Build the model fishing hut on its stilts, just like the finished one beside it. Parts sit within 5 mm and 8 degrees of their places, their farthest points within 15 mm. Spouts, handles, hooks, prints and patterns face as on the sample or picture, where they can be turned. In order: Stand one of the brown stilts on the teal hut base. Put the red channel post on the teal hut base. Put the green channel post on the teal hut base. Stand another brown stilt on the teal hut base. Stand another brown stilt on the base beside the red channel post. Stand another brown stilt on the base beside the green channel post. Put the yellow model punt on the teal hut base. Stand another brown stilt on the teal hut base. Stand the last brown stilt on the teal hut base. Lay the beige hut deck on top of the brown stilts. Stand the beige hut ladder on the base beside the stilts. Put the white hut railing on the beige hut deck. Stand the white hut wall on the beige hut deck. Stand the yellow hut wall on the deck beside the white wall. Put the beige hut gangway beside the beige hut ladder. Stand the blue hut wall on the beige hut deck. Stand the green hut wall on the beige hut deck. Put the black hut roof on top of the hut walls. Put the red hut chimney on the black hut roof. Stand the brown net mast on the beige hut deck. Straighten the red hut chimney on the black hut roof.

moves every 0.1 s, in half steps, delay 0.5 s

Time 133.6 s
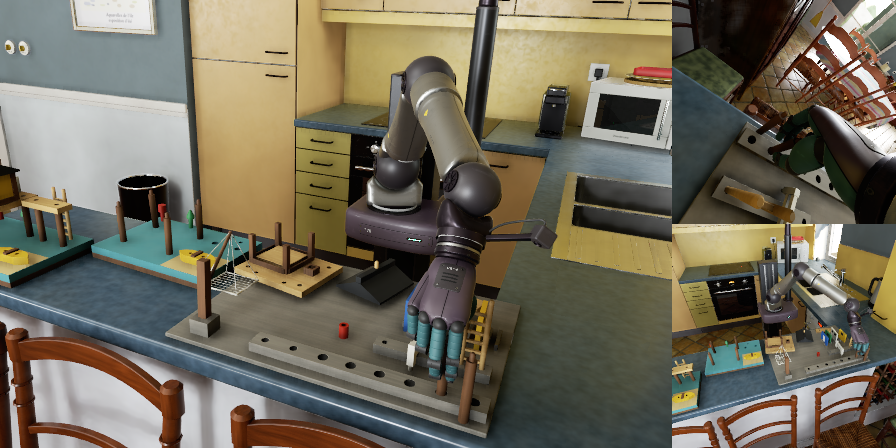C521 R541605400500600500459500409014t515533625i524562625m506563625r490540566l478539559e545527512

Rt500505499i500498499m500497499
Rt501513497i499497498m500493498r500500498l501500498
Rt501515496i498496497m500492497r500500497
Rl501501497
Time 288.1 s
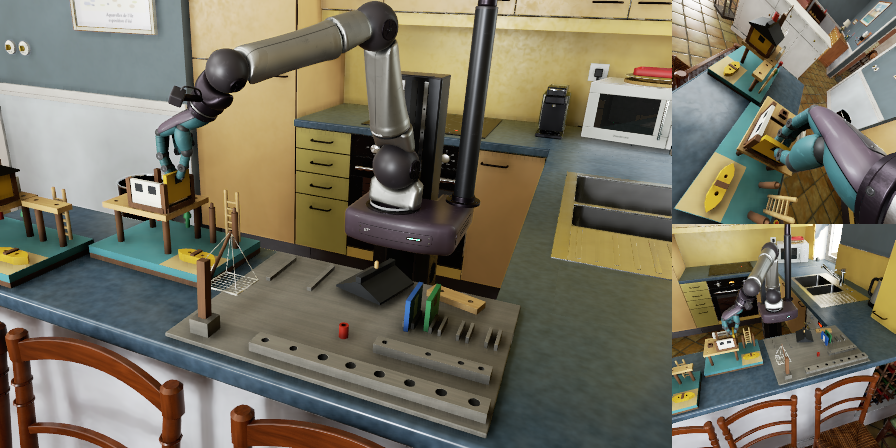C521 R425574510496600502411496545003t515537624i524556626m507556625r490543556l478542551e522504551

R502512501
R502512501
R500514503
R500514503
R500512503
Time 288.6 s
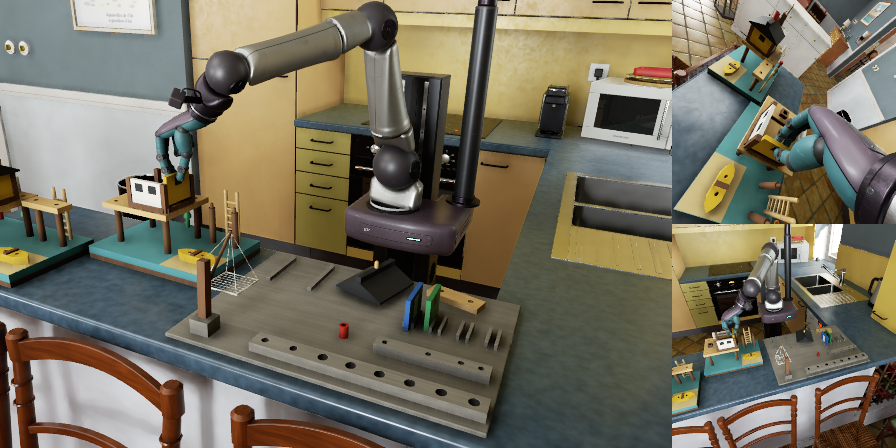C521 R425575510496600502411496545003t515537624i524556626m507556625r490543556l478542551e522504551

hold
R502506501
hold
hold
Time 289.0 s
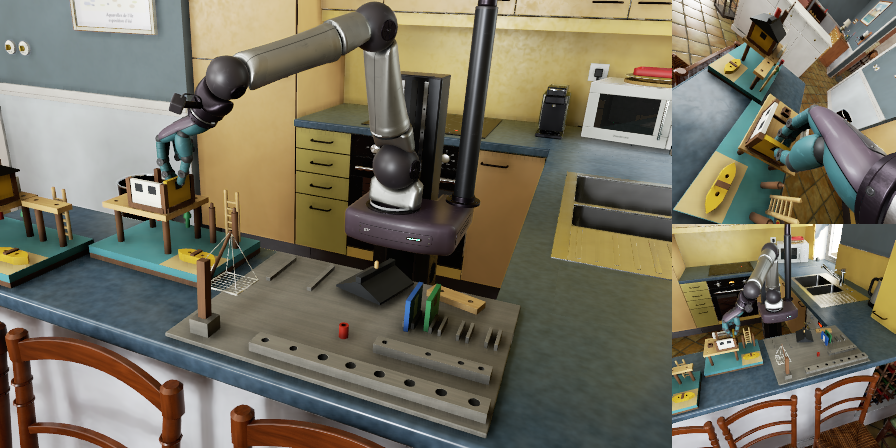C521 R425577510496600502411496545003t515537624i524556626m507556625r490543556l478542551e522504551

R500498503
hold
hold
R502500501
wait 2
Rt501507498i499497499m499497498
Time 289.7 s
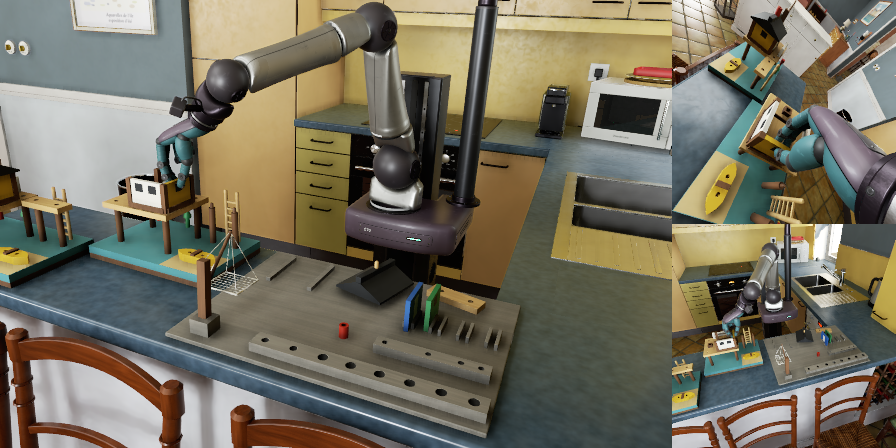C521 R425578510496600502411496545003t515537624i524555625m507556625r490543556l478542551e521504550

Rt500501500i500499500m500499500
Rt500498500i500502500m500502500
Rt500496500i500504500m501504500
Rt500494500i500507500m500506500r500499501l500499501
Ri500506500r500499502l501498504
Rt500498500r500498506l500499503
Ri500501500r500499504l501498505
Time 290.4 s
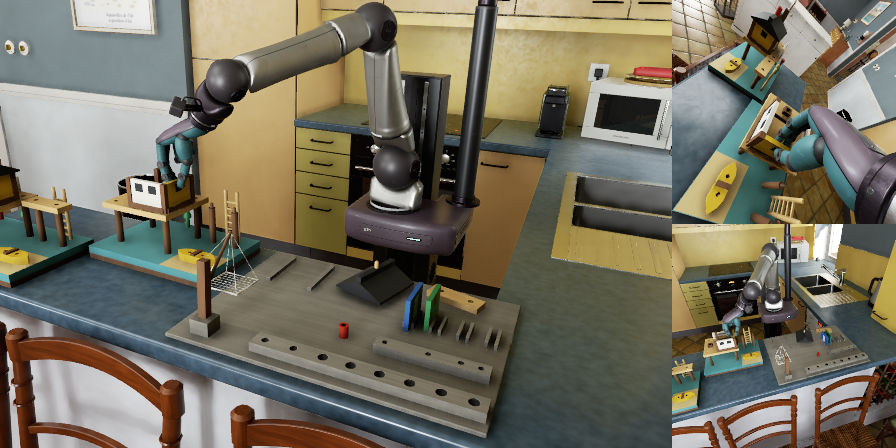C521 R425578510496600502411496545004t515537624i524556626m506556625r490543556l478542551e521504550

Rr500498504l500499503
R500496503r500498503l500500503
R500492503r500499503l500500502
R500484503
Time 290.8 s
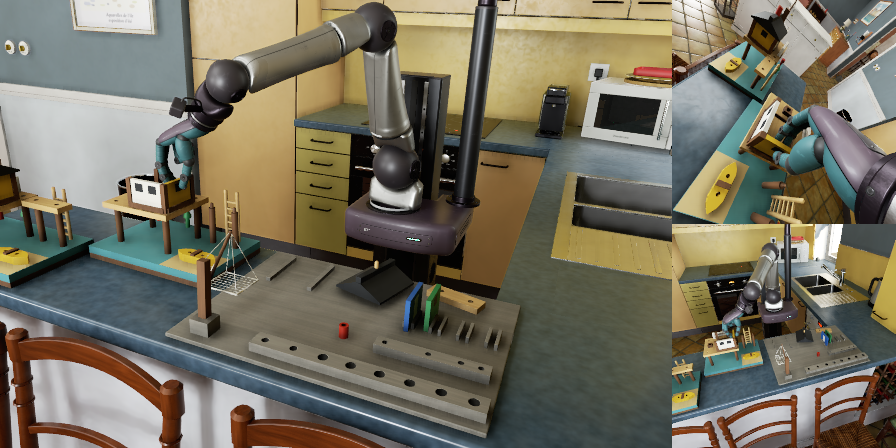C521 R425578510496600502411496545017t515531625i524562626m507562625r490542558l478541553e521504550

R504474501r500500502l500500501
R514464499500496500500r500500502l501500501
R529460493500492500500t500491500i500509500m500509500
R557464484500484500500t500483500i500516500m500516500r500501501
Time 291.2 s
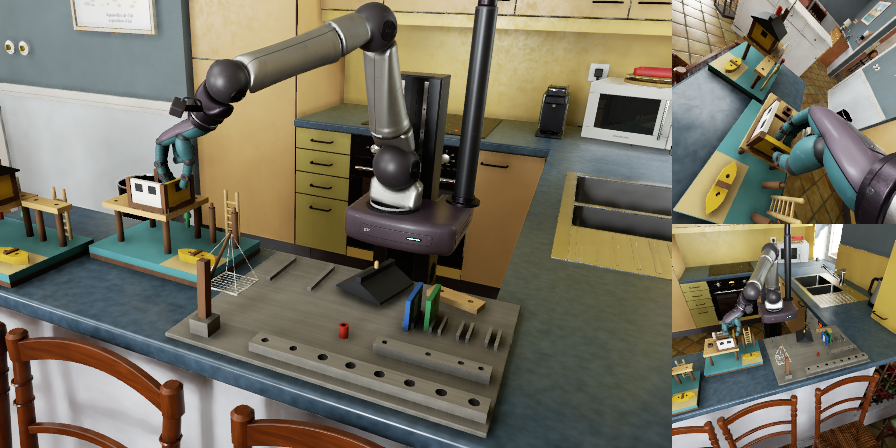C521 R425578510496600502411496545017t515531624i524563626m507563625r490540562l478540557e521504550

R585474474501478498500t500485500m500515500l500499501
R612486467500470497500
R628496463500466497500
R641504457498462499500
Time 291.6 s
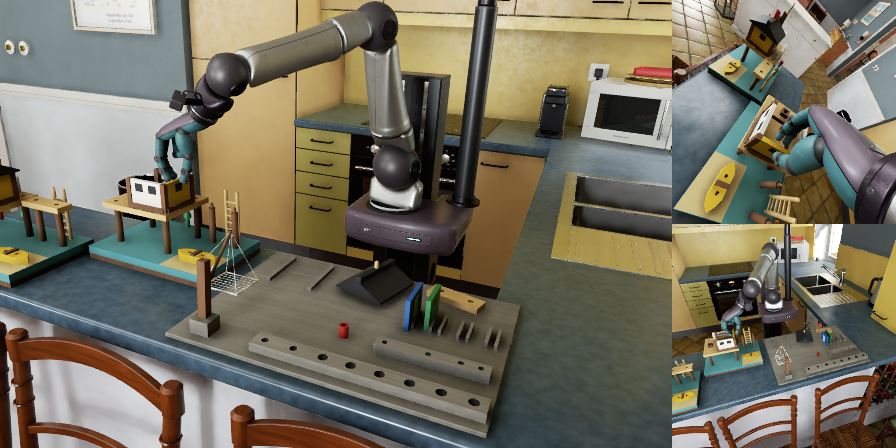C521 R425575510496600502410496544017t515531624i524563626m507563625r490539565l478540558e522504551

R647510455498460499500
R653516454501458498500
R656520454500458497500
R654524453500458497500
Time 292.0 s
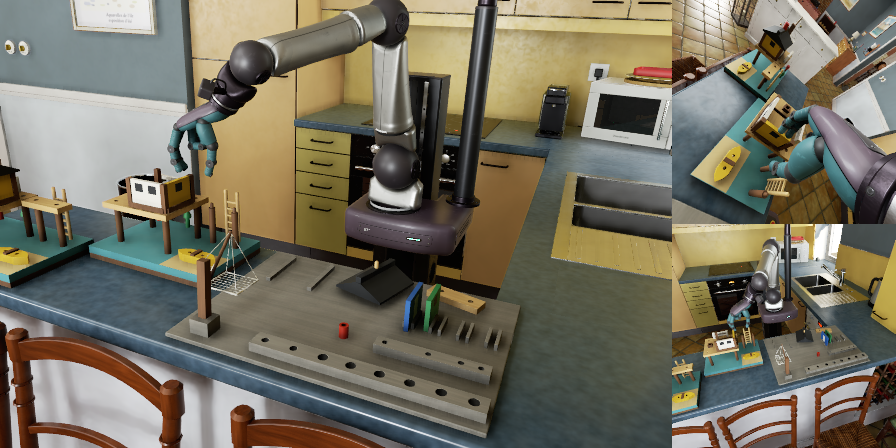C521 R437570506496600501406496534047t515516625i524578626m507578625r490540566l479539559e529500558

R654526453500458497500
R653528454500458497500
R653530454501458498500
R652534453500458497500
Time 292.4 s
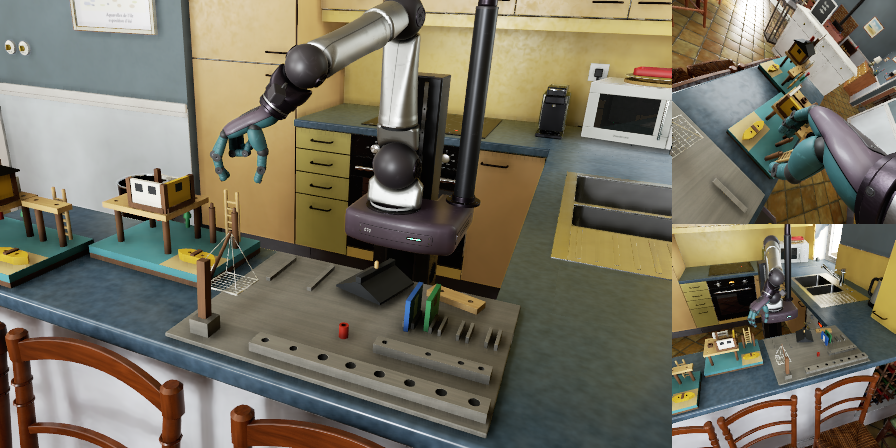C521 R465572497497600500400497508049t515515625i524579626m507579625r490540566l479539560e540498572

R652538453500458497500
R650540455500458497500
R650542455501458498500
R650546455501458498500
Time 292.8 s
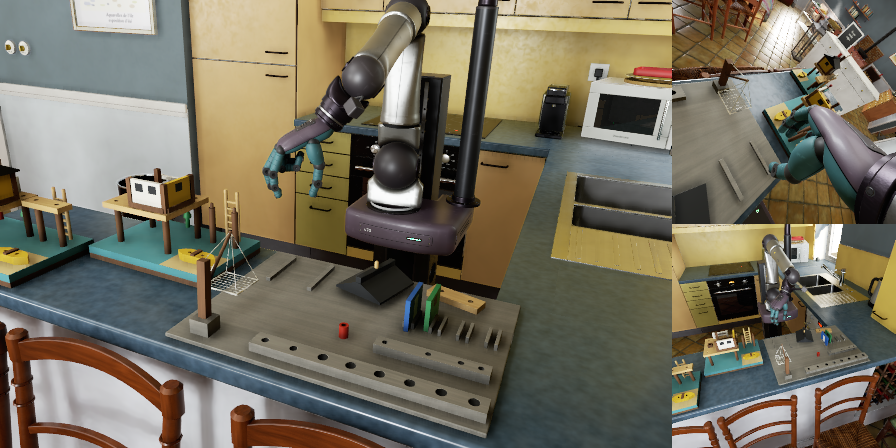C521 R492576488497600500401497483049t515515625i524579626m507579625r490540566l479539560e542497578

R647550455500458497500
R645556455500460497500
R641558457500462497500
R630564461501464498500
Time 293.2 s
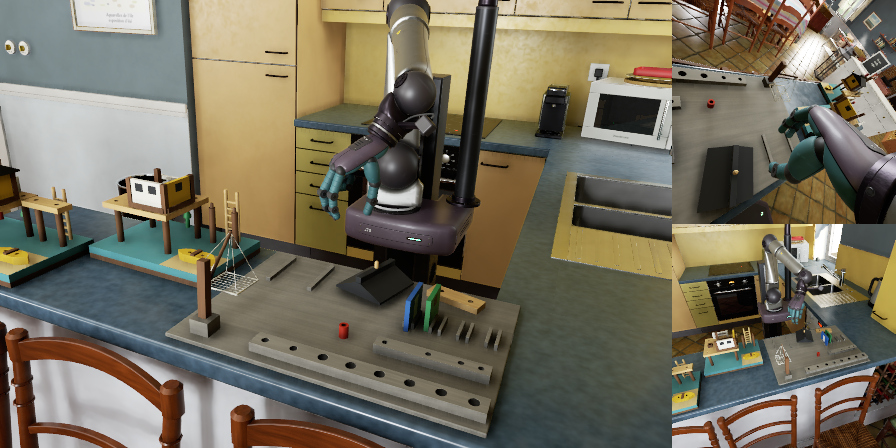C521 R514582481498600499407498463049t515515625i524579626m507579625r490540566l479539560e542497577

R615566467500468497500
R594566473500474497500
R570562480500480497500
R546554488
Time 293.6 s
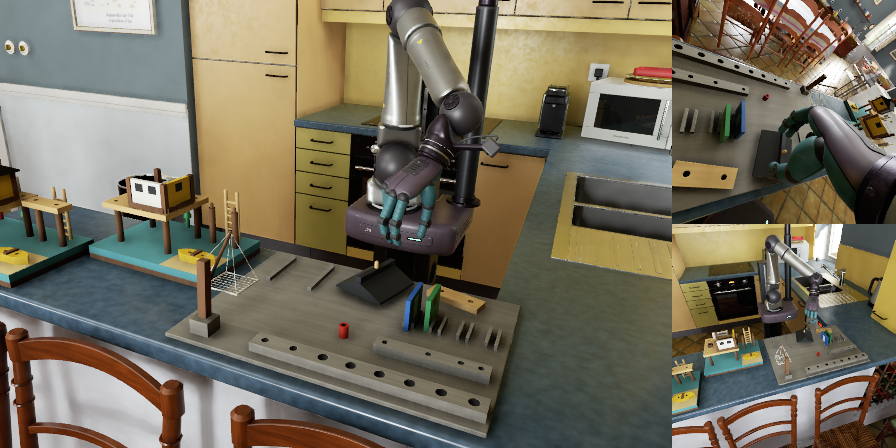C521 R539590473499600500419499441049t515515625i524579626m507579625r490540566l479539560e542498568

R526542493500492500500
R511528499
R504516501
hold
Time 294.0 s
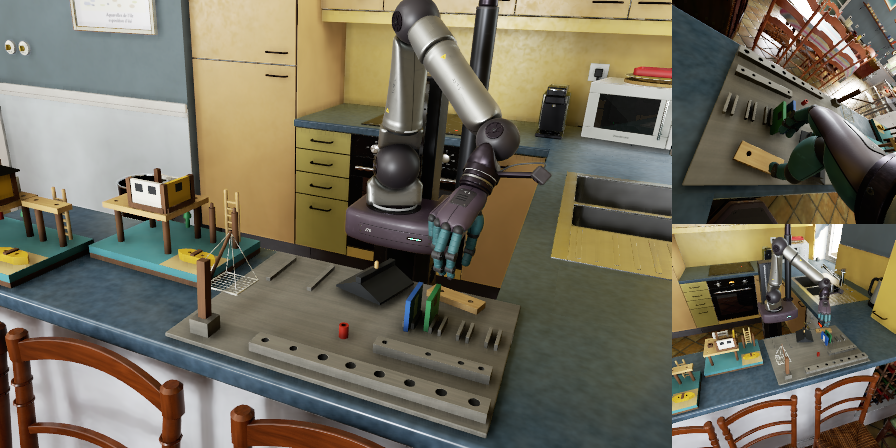C521 R560601467499600500432500427049t515515625i524579626m507579625r490540566l479539560e544500555

hold
hold
hold
hold
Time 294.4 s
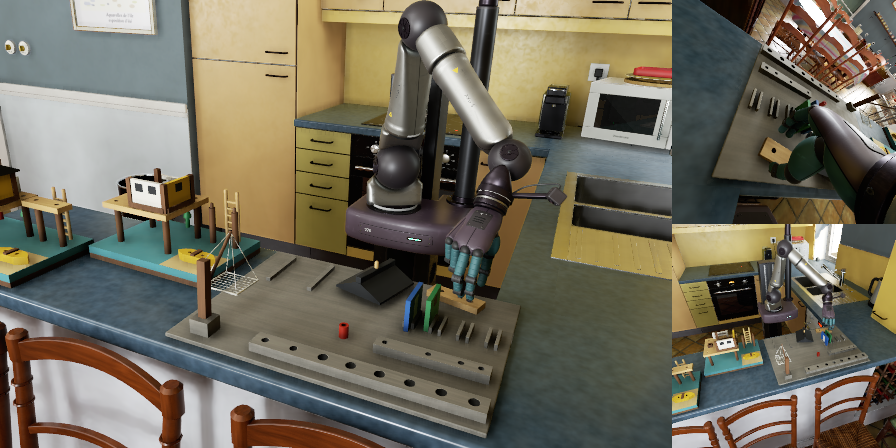C521 R567610465499600500436500423049t515515625i524579626m507579625r490540566l479539560e546503547

hold
hold
R497498503
hold
hold
R497498503
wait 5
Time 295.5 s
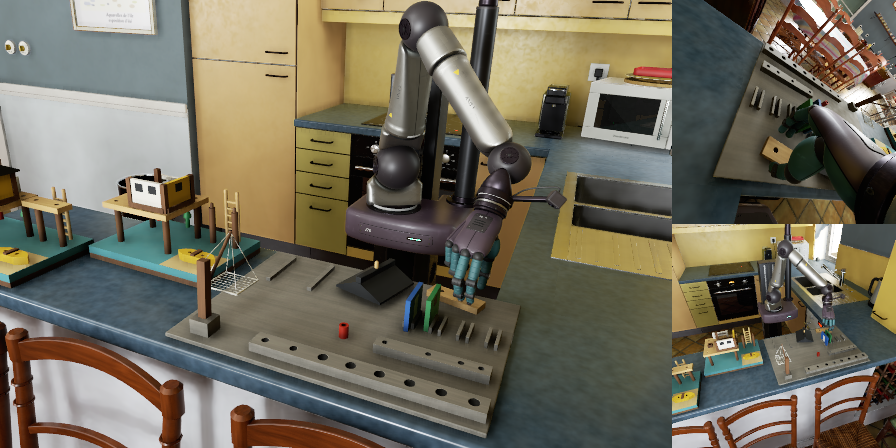C521 R566610465500600500437500423049t515515625i524579626m507579625r490540566l479539560e546503547

R499504502
R497510503
R497518503
R499522504
R500522503
R500520503498500499500t500506500i500495500m500495500
R499516502
Rt500506500i500494500m500495500
